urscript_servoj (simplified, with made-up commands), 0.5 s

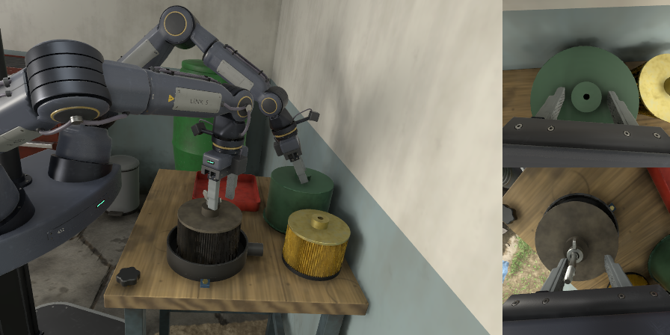R joints -7 61 46 73 -55 81 -103, 509 45 156, -1 0 -100, 30 96 0, 58. L joints -3 42 -11 76 -24 32 17, 674 289 157, 50 7 -86, 15 -99 0, 68. Torso joints 511. Base. Camera 692 -620 526, -17 91 -38, 97 23 12
right: servoj([-0.1255, 1.0647, 0.7988, 1.2656, -0.9583, 1.4211, -1.7961])
right: rq_move(121)
left: servoj([-0.0439, 0.7317, -0.1871, 1.3256, -0.4203, 0.5564, 0.2910])
left: rq_move(98)
set_torso([0.511])
set_base([0.000, 0.000, 0.0000])

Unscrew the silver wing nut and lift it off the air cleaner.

right: servoj([-0.0934, 1.0110, 0.8078, 1.3788, -0.9463, 1.3846, -1.7496])
right: rq_move(214)
left: servoj([-0.0389, 0.7339, -0.1829, 1.3238, -0.4173, 0.5547, 0.2868])
set_base([0.000, 0.000, 0.0002])
